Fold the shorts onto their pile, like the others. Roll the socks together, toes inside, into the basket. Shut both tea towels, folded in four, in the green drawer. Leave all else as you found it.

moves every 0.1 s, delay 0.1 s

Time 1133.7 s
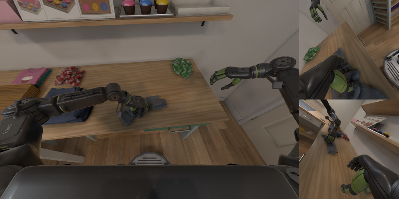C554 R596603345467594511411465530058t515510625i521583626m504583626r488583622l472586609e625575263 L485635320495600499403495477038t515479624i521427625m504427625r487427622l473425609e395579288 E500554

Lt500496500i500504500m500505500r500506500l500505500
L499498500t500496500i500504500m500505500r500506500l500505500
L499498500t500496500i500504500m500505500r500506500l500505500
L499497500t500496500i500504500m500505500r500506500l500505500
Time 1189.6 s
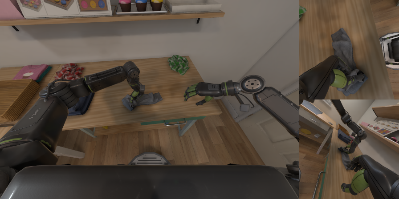C554 R556607321470595509409469527052t515513624i521580625m504581626r488581622l472582609e628578248 L475633338452582469431443455001t515465625i522448626m503448626r487451622l472449609e417575304 E500554

L500499500506500492500t500518500i499480499m501486500r501480500l501482499
L500499500505500492500t500516500i499484499m501488500r501489499
L501500500505500491500t500505500i500494499m500494500r500495499l501497499
L501500500505500491500i500499500m500497500
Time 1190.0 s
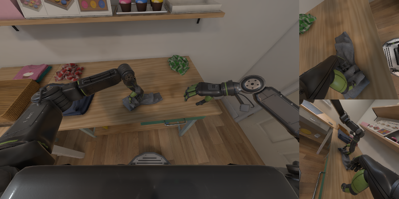C554 R556607321470595509409469527052t515513624i521580625m504581626r488581622l472582609e629578248 L476633339465591477424458451039t515481624i521426625m504428625r488427622l472425609e409577300 E500554

L500500500505500492500
L500499500506500492500t500499500
L500500500506500491500
L500500500505499491500
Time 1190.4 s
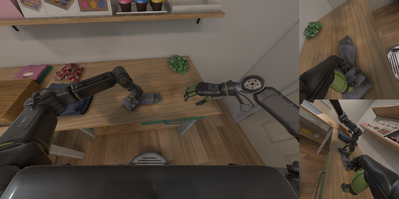C554 R556607321470595509409469527052t515513624i521580625m504581626r488581622l472582609e629578248 L478633340475595484420470448039t515481624i521426625m504426625r487426622l473424609e405579297 E500554

L500500500505500491500
L500500500505500492500
hold
hold
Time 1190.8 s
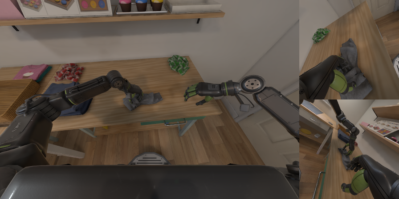C554 R556607321470595509409469527052t515513624i521580625m504581626r488581622l472582609e629578248 L478634341488599492417486446039t515480624i521426625m504426625r487426622l473424609e400582292 E500554

hold
L500492499503500496500t500504500i500496500m500495500r500495500l500495500
L499485498505500493500t500505500
L497483498506500492500
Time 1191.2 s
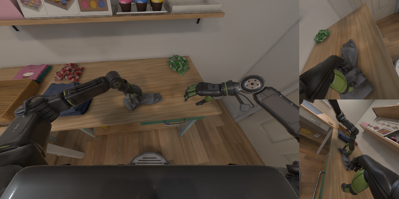C554 R556607321470595509409469527052t515513624i521580625m504581626r488581622l472582609e628578248 L479633341491599493417488446041t515481624i521425625m504425625r487425622l473423609e399582291 E500554

L497484497506500492500
L494488495505499493500
L490493493504498494500t500499500
L488496492504498495500
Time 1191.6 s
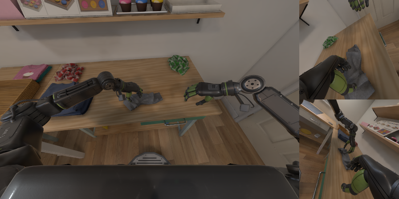C554 R556607321470595509409469527052t515513624i521580625m504581626r488581622l472582609e629578248 L477626340503600502417504444048t515485624i521422625m504422625r487421622l473419609e391581284 E500554

L488496492504497495500
L488495492503497495500
L488495491503497495500
L489496491504498495500t500501500
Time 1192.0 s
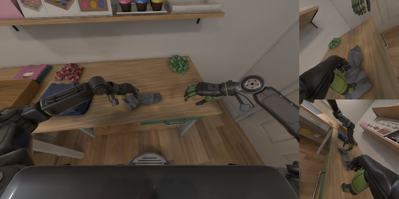C554 R556607321470595509409469527052t515513624i521580625m504581626r488581622l472582609e629578248 L473625338509599507420512442047t515484624i521422625m504422625r487421622l473419609e386581278 E500554

L489496491504498494500
L489495492504497494500
L489496492503497495500
L493498494
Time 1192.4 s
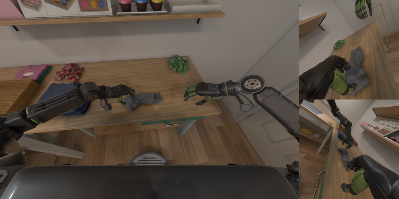C554 R556607321470595509409469527052t515513624i521580625m504581626r488581622l472582609e629578248 L469623334517598514423522440048t515485624i521422625m504422625r487421622l473419609e380579270 E500554

L498499498501500499500
hold
L500499499
L499499499t500499500r500501500l500501500
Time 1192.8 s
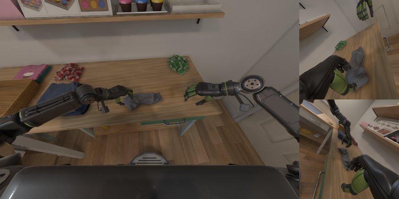C554 R556607321470595509409469527052t515513624i521580625m504581626r488581622l472582609e629578248 L467623333519597516425525439048t515485624i521422625m504422625r487421622l473419609e379578267 E500554

L498503501502498498500t500494500i500502500m500501500
L497507502503497496500t500499500i500499500m500499500
L496509502504497495500i500501500m500501500
L496509503504498496500i500500501
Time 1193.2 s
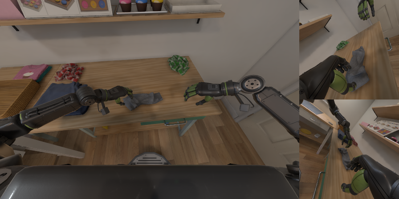C554 R556607321470595509409469527052t515513624i521580625m504581626r488581622l472582609e629578248 L467624334522596518427528438044t515482624i521423625m504422625r487422622l473420609e378579265 E500554

L498510501502499497500i500501500
L500510500
L500510500e502502502
L501511499i500499500e502502502
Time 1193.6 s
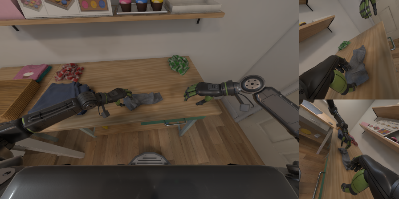C554 R556607321470595509409469527052t515513624i521580625m504581626r488581622l472582609e629578248 L466629335526594522429534438045t515484624i521424625m504423625r487422622l473420609e378581263 E500554

L501510499
L500510499
L500506499
hold
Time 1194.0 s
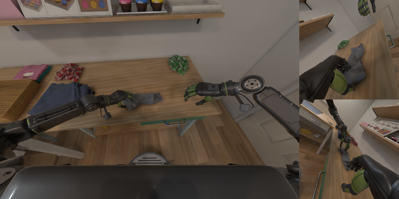C554 R556607321470595509409469527052t515513624i521580625m504581626r488581622l472582609e629578248 L466634335526594522429534438046t515484624i521423625m504423625r487422622l473420609e379582264 E500554

hold
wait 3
L499498500
hold
hold
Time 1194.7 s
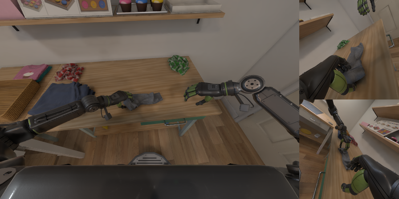C554 R556607321470595509409469527052t515513624i521580625m504581626r488581622l472582609e629578248 L466634336526594522429534438046t515484624i521423625m504423625r487422622l473420609e379583264 E500554

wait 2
L500500499
hold
L500500499
L500500499
hold
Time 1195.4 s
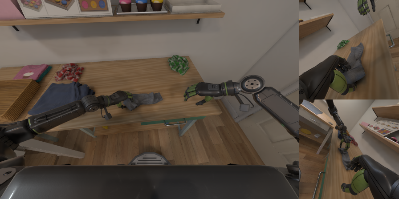C554 R556607321470595509409469527052t515513624i521580625m504581626r488581622l472582609e629578248 L466635335526594522429534438046t515484624i521423625m504423625r487422622l473420609e379583264 E500554

hold
Lt500495500i500505500m500505500r500505500l500506500
L501500500
L501500501t500495500i500505500m500505500r500505500l500506500
L501500501t500496500i500505500m500505500r500505500l500506500
L502501501t500496500i500505500m500505500r500505500l500506500
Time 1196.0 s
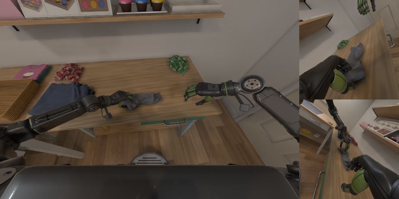C554 R556607321470595509409469527052t515513624i521580625m504581626r488581622l472582609e629578248 L467635336526594522429534438037t515479624i521427625m504427625r487427622l473426609e380583264 E500554

L502501501t500496500i500505500m500505500r500505500l500505500
L502501500t500496500i500505500m500505500r500505500l500505500
L502500501t500496500i500505500m500505500r500505500l500504500
L502501501t500495500i500506500m500505500r500505500l500504500
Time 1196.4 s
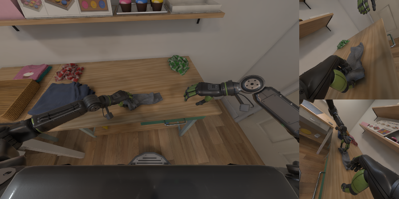C554 R556607321470595509409469527052t515513624i521580625m504581626r488581622l472582609e629578248 L468635337526594522429534438026t515475624i521433626m504433625r487434622l473433609e380584265 E500554

L502501501t500495500i500506500m500505500r500505500l500504500
L502501500t500495500i500506500m500505500r500505500l500504500
L501501501t500495500i500507500m500505500r500505500l500504500
L501501501t500494500i500508500m500506500r500505500l500504500
